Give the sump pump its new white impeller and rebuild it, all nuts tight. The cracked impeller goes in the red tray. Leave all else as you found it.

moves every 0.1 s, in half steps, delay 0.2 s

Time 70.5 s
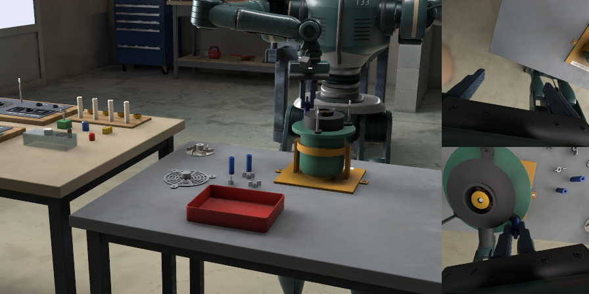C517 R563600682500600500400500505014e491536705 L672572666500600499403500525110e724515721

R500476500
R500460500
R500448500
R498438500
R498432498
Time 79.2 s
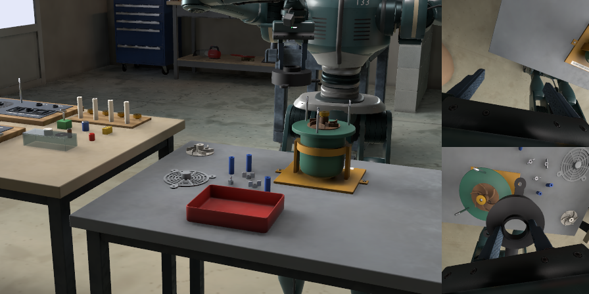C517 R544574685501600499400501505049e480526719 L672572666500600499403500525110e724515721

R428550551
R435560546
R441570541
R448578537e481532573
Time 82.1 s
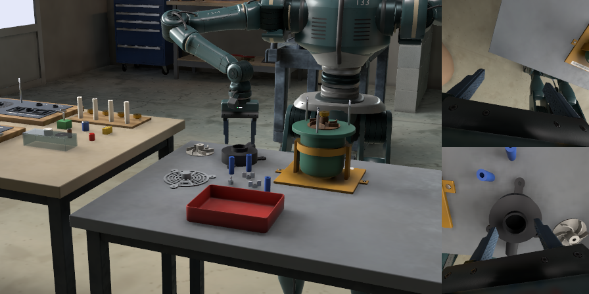C517 R515629703500600500400500508068e465548753 L672572666500600499403500525110e724516721

R533410476502522500500e503474461
R543416471502522500500e507468443
R550422466500522500500
R557428459500522500500
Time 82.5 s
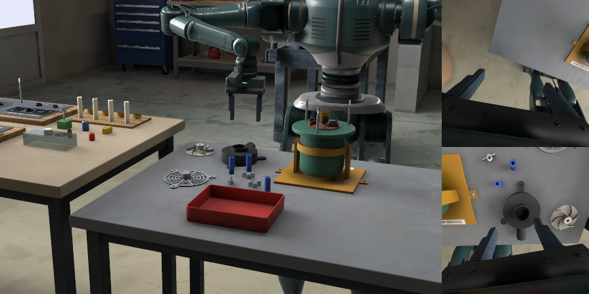C517 R521610699500600500403500524068e466543747 L672572666500600499403500525110e724516721

R563436454500522500500
R567442452500522500500
R570448449500522500500
R574456449500522500500
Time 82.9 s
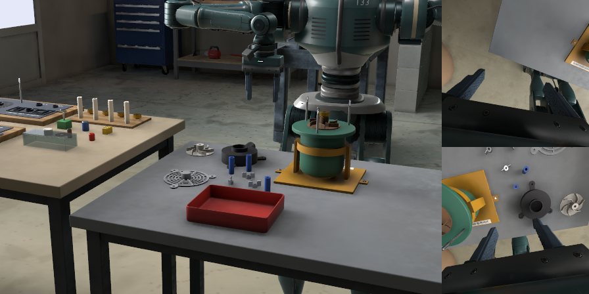C517 R535594691500600500408500540068e472537728 L672572666500600499403500525110e724516721

R576464446500520500500
R580470444500520500500e567472421
R582482444500522500500
R582494444500522500500
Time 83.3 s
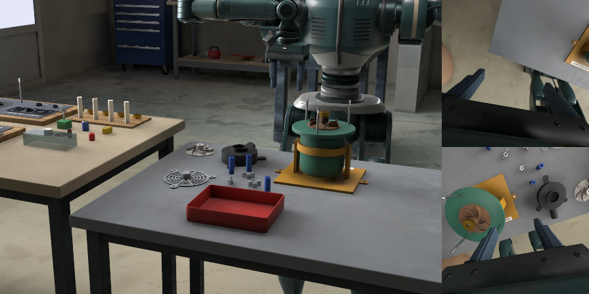C517 R554584678500600500417500556068e486531710 L672572666500600499403500525110e724515721

R572516449498522498500
R557542459498520498500
R537560473500514498500
R515562488500506500500
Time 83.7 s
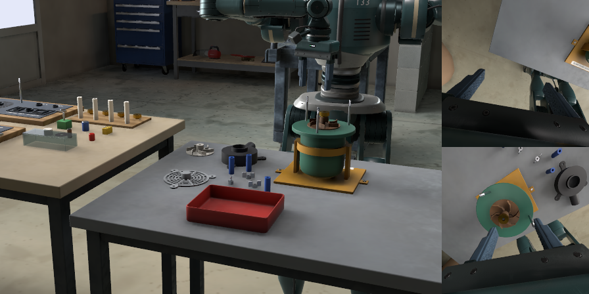C517 R570587668500600500427500569068e502531698 L673572666500600499403500525110e724515721

R502554498498502500500
R500540500
R500528500
R500520500
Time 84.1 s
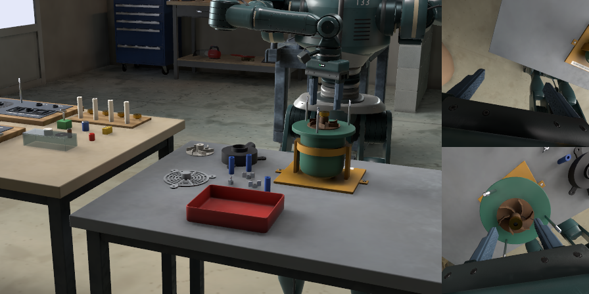C517 R572598666500600500430500571068e504537696 L672572666500600499403500525110e724515721

R500510500
hold
hold
R498500500500500500460
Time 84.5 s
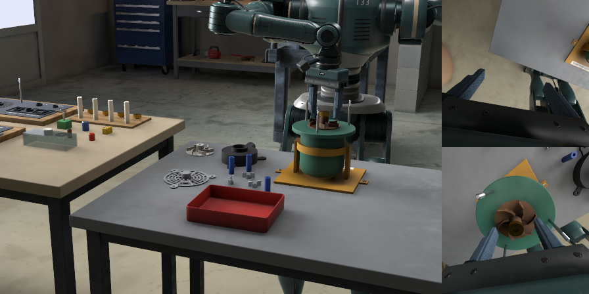C517 R573601666500600500429500571068e504539696 L672572666500600499403500525110e724516721

R498500500500500500460
R500500500500500500460
R500500500500500500460
R500500500500500500460
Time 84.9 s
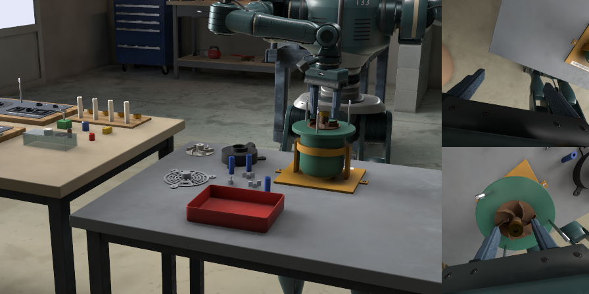C517 R572601666500600500429500571045e504539696 L672572666500600499403500525110e724516721

R500500500500500500464
hold
hold
R500500500500492500500
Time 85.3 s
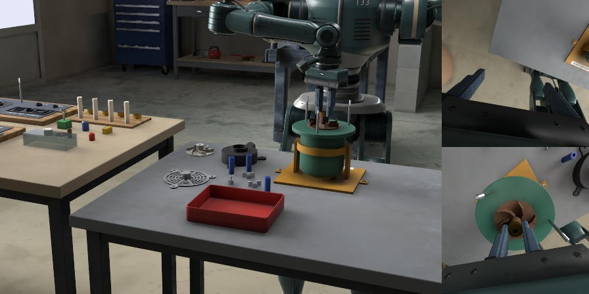C517 R572601666500600500429500571024e504539696 L672572666500600499403500525110e724516721

R500500500500452500500
R500500500500408500500
R500500500502388500500
R500500500502384500500
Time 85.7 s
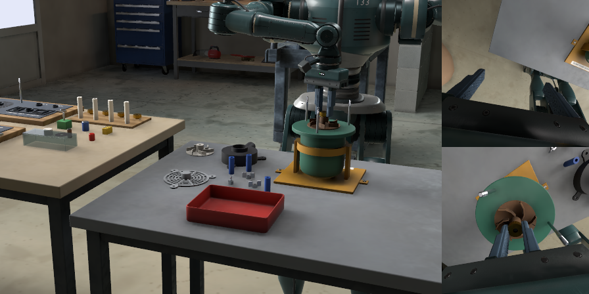C517 R572601666500600500409500542024e504539696 L672572666500600499403500525110e724516721

R500498500502384500500
R500498500502384500500e500496500
R500498500502384500500
R500498500500384500500
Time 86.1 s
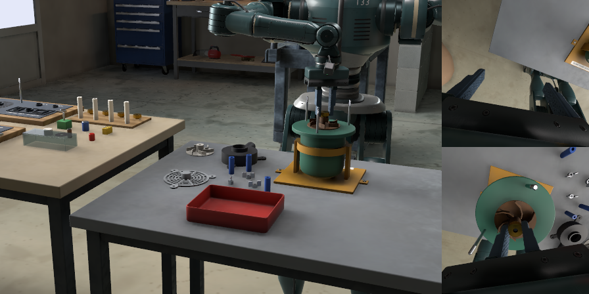C517 R572601666500600500406500467024e504539696 L672572666500600499403500525110e724515721

R500498500500384500500
R500498500502384500500
R500498500502384500500
R500498500502386500500
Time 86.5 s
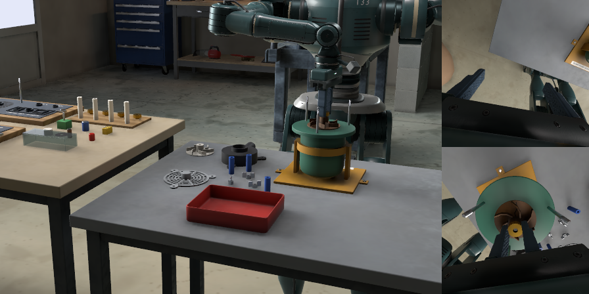C517 R573601666500600500475500403024e504540696 L672572666500600499403500525110e724515721

R500498500502386500500
R500498500502384500500
R500498498502384500500e500496500
R500498498502384500500
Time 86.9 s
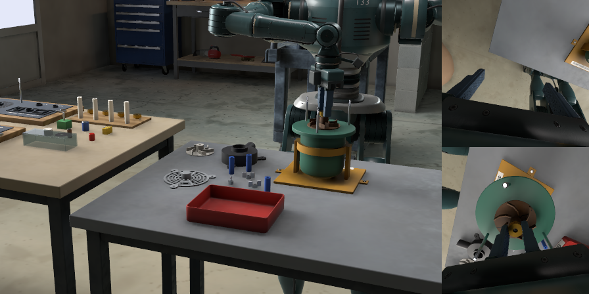C517 R573601666500600499549500413024e503540696 L672572666500600499403500525110e724515721

R500496498500384500500
R500496498500384500500
R500496498500384500500
R500496498500384500500
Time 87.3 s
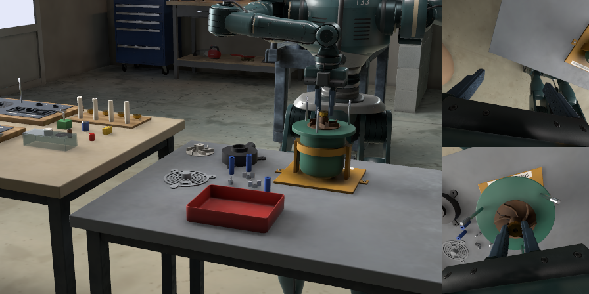C517 R572601667500600500600500493024e503540696 L672572666500600499403500525110e724515721

R500496498500384500500
R500496498500392500500
R500496498500432500500
hold
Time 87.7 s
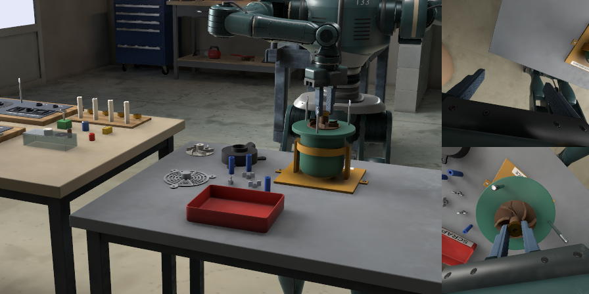C517 R572601666500600500571500570024e503541696 L672572666500600499403500525110e724515721

hold
hold
R502496498500500500511
hold
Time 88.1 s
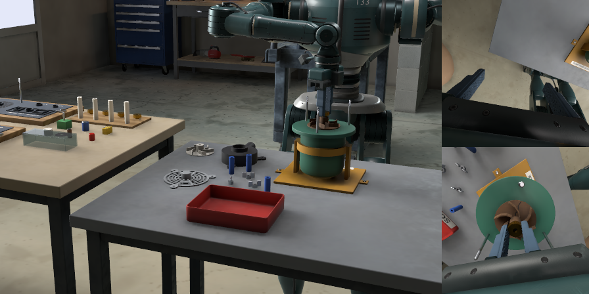C517 R572601666500600500563500577024e503541696 L672572666500600499403500525110e724515721

R500498500
hold
R500502502500526500500
R500500500500570500500e500494500
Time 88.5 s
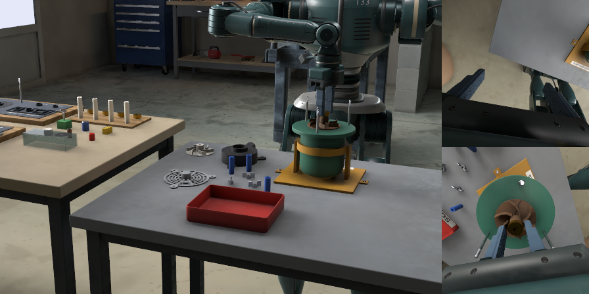C517 R572601666500600499565500576035e503540696 L672572666500600499403500525110e724515721

R500500500500602500500
R500500500500610500500
R500502500500612500500
R500500500500612500500
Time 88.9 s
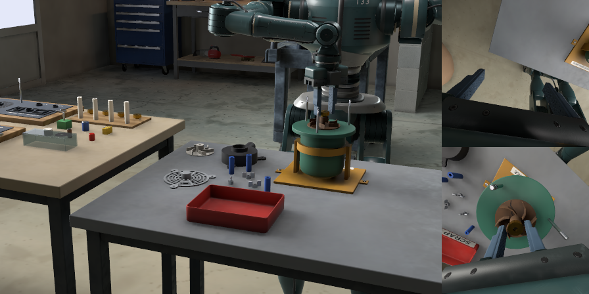C517 R572601666500600500599500512035e503540696 L672572666500600499403500525110e724515721

R500500500500612500500e502494500
R500500500500612500500
R500500500500612500500
R500498500500612500500
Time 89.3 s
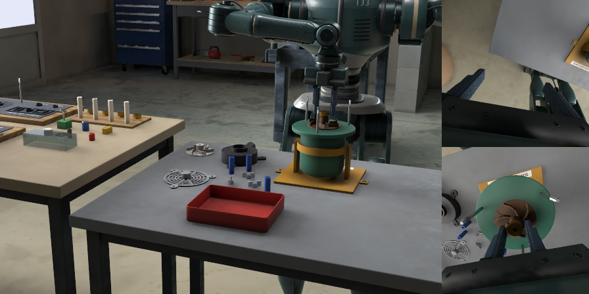C517 R572601666500600500581500442035e504540696 L672572666500600499403500525110e724516721

R500500500500612500500
R500500500500612500500
R500502500500612500500
R500502500498612500500
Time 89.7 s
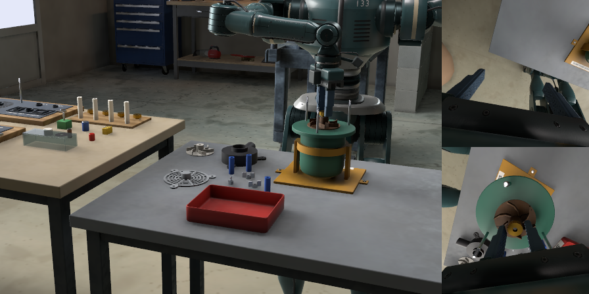C517 R572601666500600500500500400035e504540696 L672572666500600499403500525110e724516721

R500500500498612500500
R500500500500612500500e500492500
R500500500500612500500
R500500500500610500500
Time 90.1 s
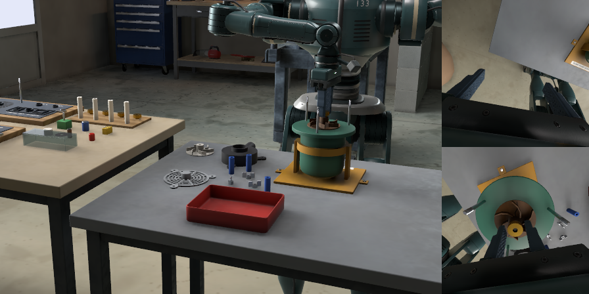C517 R572601666500600500432500427035e503539696 L672572666500600499403500525110e724516721

R500500500500610500500
R500500500500612500500
R500500500500612502500
R500500500500612502500
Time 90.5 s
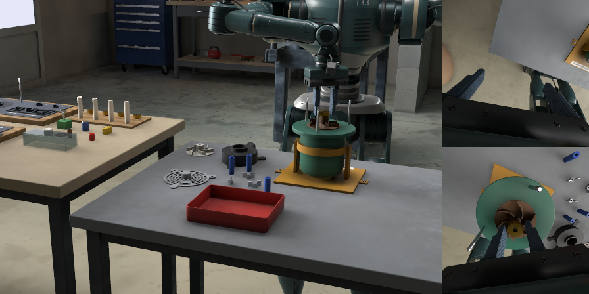C517 R572601666500600500400500502035e503539696 L672572666500600499403500525110e724516721

R500500500500612500500
R500502500498612500500e500496500
R500502500500612500500
R500500500500612500500
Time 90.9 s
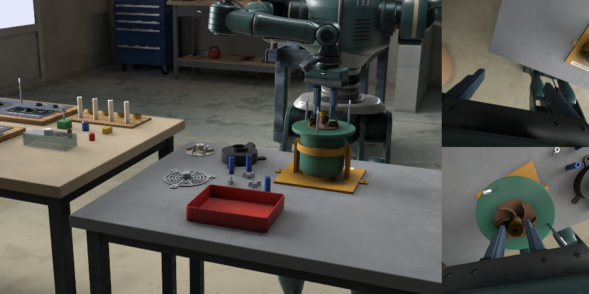C517 R572601666500600500443500582035e504539696 L672572666500600499403500525110e724516721

R500500500500586500500
R500500500500542500500
hold
hold
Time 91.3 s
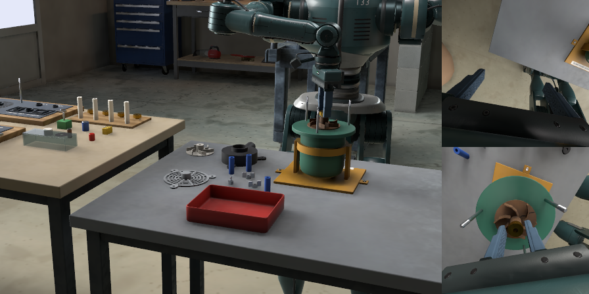C517 R572601666500600500490500599035e504539696 L672572666500600499403500525110e724516721

R500500500500498500465
hold
hold
hold
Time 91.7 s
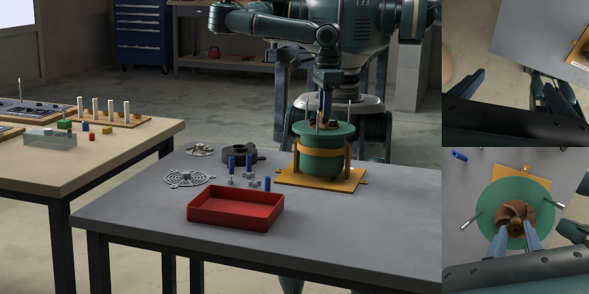C517 R572601666500600500490500599025e504539696 L672572666500600499403500525110e724516721

R500500500500492500500
R500498500500454500500
R500498500500412500500
R500498500500392500500e500496500
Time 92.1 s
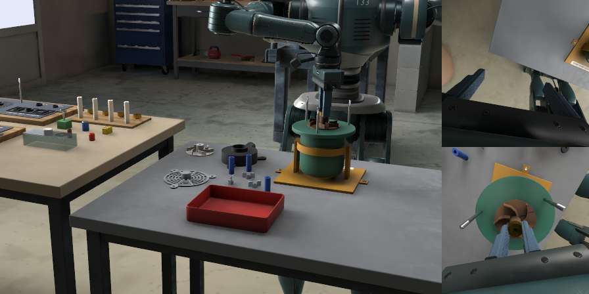C517 R572601666500600500475500597024e504539696 L672572666500600499403500525110e724516721

R500498500500388500500
R500498500500388500500
R500498500500388500500
R500498500500388500500
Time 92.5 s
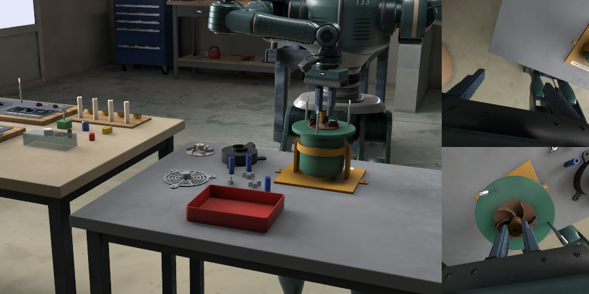C517 R572601666500600500412500547024e504539696 L672572666500600499403500525110e724515721

R500498500502388500500
R500498500502388500500
R500498500500388500500
R500498500500388500500
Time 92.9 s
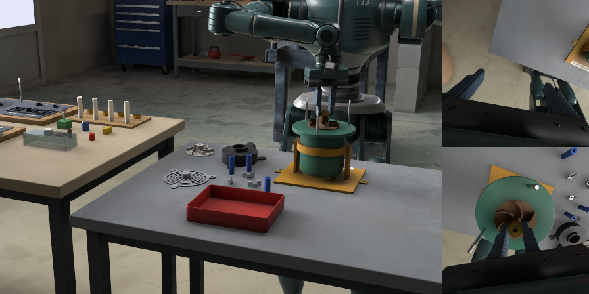C517 R572601666500600500406500465024e504539696 L672572666500600499403500525110e724515721

R500498500500388500500
R500496500502388500500
R500496500502388500500e500496500
R500496500502388500500
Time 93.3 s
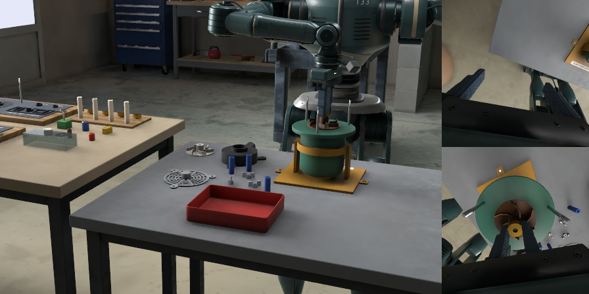C517 R572601666500600500464500407024e503540696 L672572666500600499403500525110e724515721

R500496500502388500500
R500496500502388500500
R500496500502388500500
R500496500502388500500
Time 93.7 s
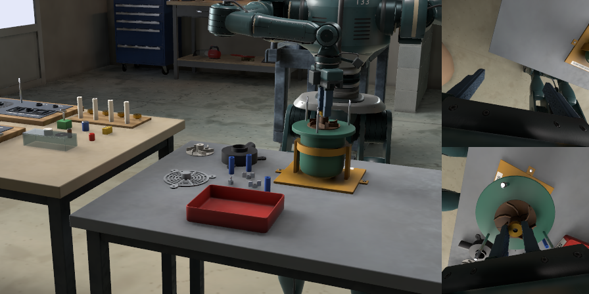C517 R572601666500600500555500416024e503540696 L672572666500600499403500525110e724515721

R500496500502388500500
R500496500502388500500
R500496500500388500500
R500496500500388500500e502490500
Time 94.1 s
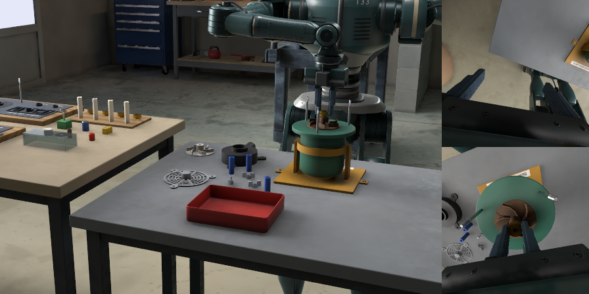C517 R572601666500600500599500486024e503540696 L672572666500600499403500525110e724515721

R500496500500388500500
R500496500500388500500
R500496500500396500500
R500496500500436500500
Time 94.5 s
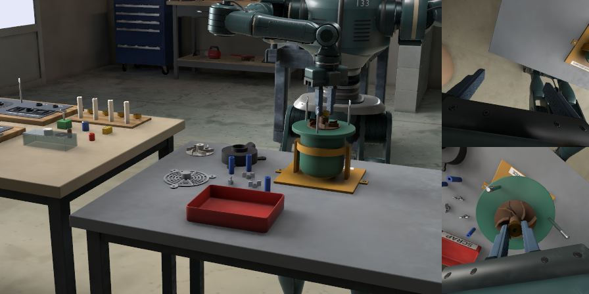C517 R572601666500600500577500564024e503540696 L672572666500600499403500525110e724516721

R500496500500478500500
hold
hold
R500496500500500500511
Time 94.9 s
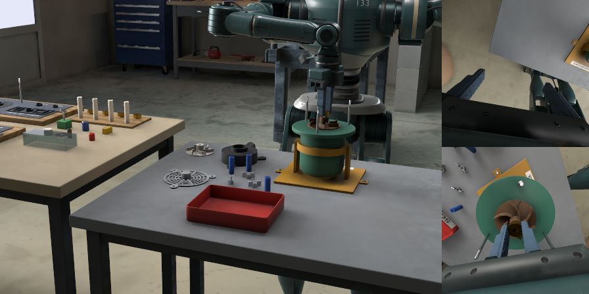C517 R572601666500600500564500577024e503540696 L672572666500600499403500525110e724516721

hold
R500498500
hold
R500502500500524500500
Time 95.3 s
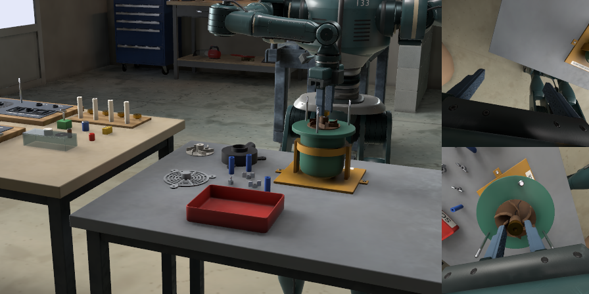C517 R572600666500600499564500577035e503540696 L672572666500600499403500525110e724516721

R500500500500570500500
R500500502500602500500
R500500502500610500500
R500502500500612500500
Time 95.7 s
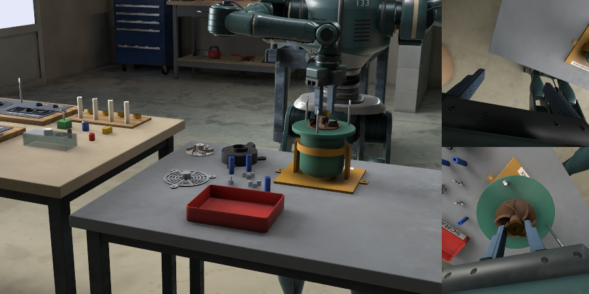C517 R572600666500600499591500542035e503540696 L672572666500600499403500525110e724516721

R500502500500612500500e500492500
R500500500500612500500
R500500500500612500500
R500500500500612500500
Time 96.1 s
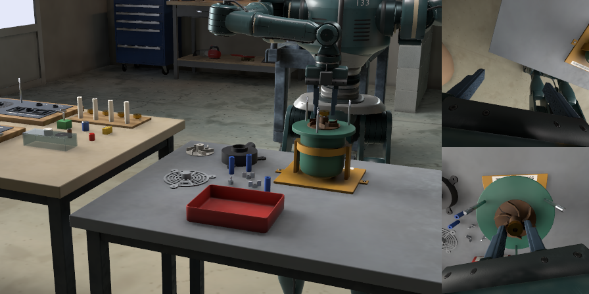C517 R572601666500600500592500460035e504539696 L672572666500600499403500525110e724516721

R500500500500612500500
R500500500500610500500
R500500500500610500500
R500500500500612500500
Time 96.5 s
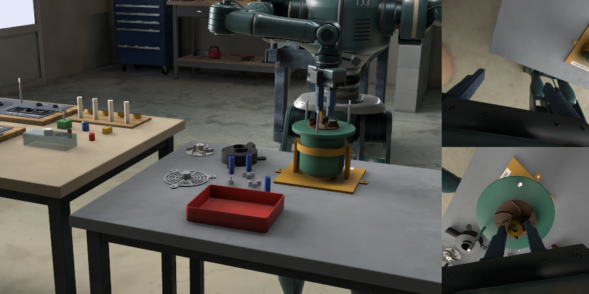C517 R572601666500600500531500405035e504539696 L672572666500600499403500525110e724516721

R500500500498612500500
R500500500498612500500
R500500500500612500500e500494500
R500500500500612500500
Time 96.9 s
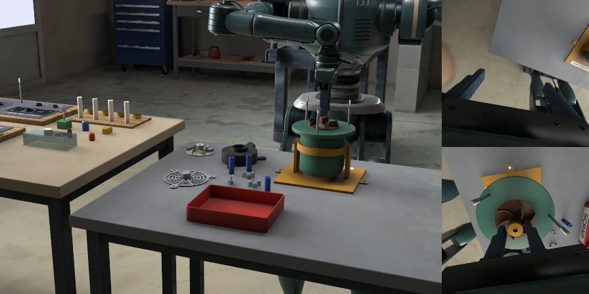C517 R572601666500600500450500414035e503540696 L672572666500600499403500525110e724516721

R500500500500612500500
R500502500500612500500
R500502500500612500500
R500500500500612502500e500494500
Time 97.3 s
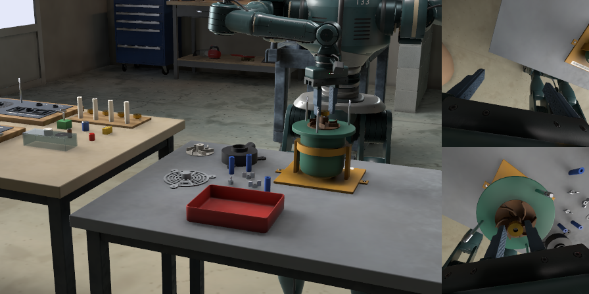C517 R572601666500600500402500481035e503539696 L672572666500600499403500525110e724515721

R500500500500612502500
R500500500500612500500
R500500500500612500500
R500500500500612500500
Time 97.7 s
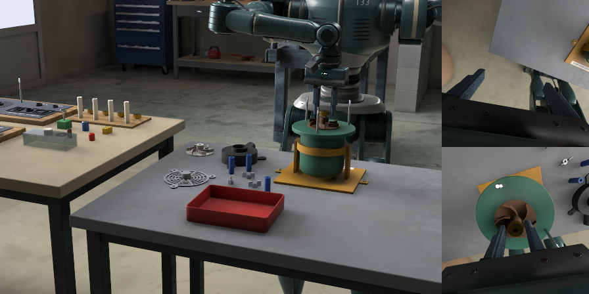C517 R573601666500600500421500561035e504539696 L672572666500600499403500525110e724516721

R500500500500612500500e502490500
R500500500500586500500
R500498500500540500500
R500500500500510502500
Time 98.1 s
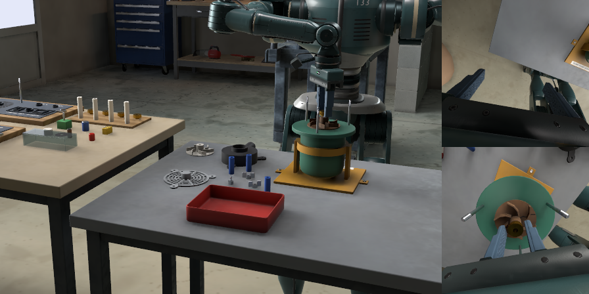C517 R572601666500600500489500599035e504537696 L672572666500600499403500525110e724516721

hold
hold
R500500500500500500465
hold
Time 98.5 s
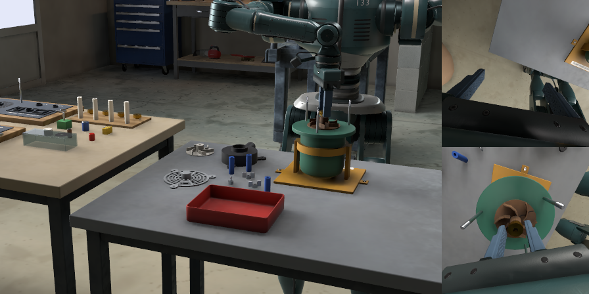C517 R572601666500600500490500600035e504537696 L672572666500600499403500525110e724516721

hold
hold
R500500500500474498500
R500500500500430498500
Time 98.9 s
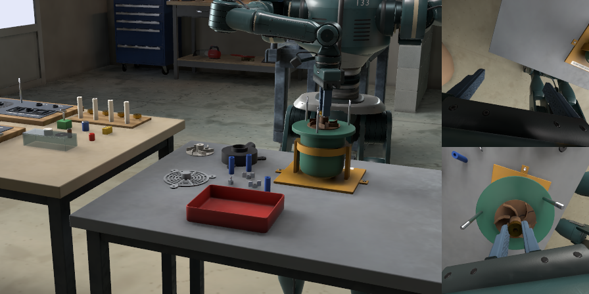C517 R572601666500600500488500599024e504537696 L672572666500600499403500525110e724516721

R500500500500398500500
R500500500500388500500
R500500500500388500500
R500500500500388500500
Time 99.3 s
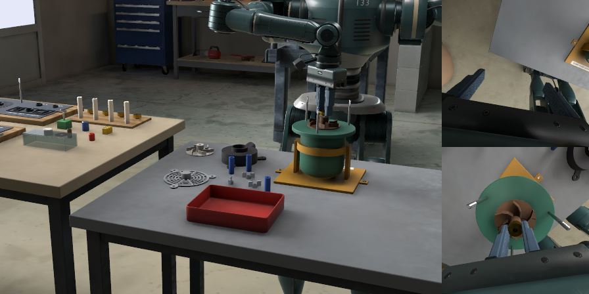C517 R572601666500600500431500572024e504538696 L672572666500600499403500525110e724516721

R500500500500388500500
R500498500502388500500
R500498500502388500500
R500498500500388500500
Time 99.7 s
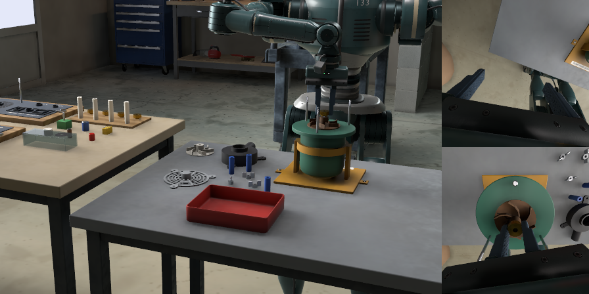C517 R572601666500600500400500496024e504539696 L672572666500600499403500525110e724516721

R500498500500388500500
R500498500502388500500e500496500
R500498500502388500500
R500498500502388500500
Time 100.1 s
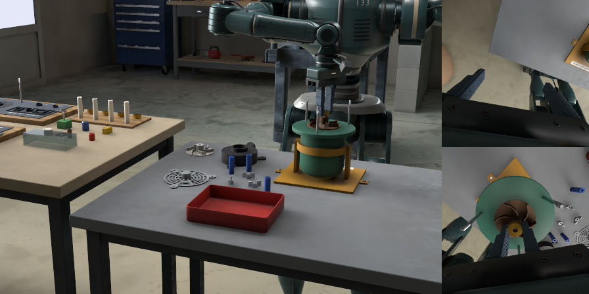C517 R572601666500600500437500423024e504539696 L672572666500600499403500525110e724516721

R500498500502388500500
R500498500502388500500
R500498500502388500500
R500498500502388500500
